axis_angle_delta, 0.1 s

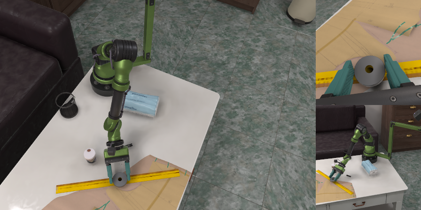R 501 -91 37, 81 -14 -57, -17 -99 -1, 59. Camera 818 -145 1091, -47 26 -84, 36 93 8

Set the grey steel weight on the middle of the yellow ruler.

position: 0.0 0.0 -1.1; gripper: 4.9
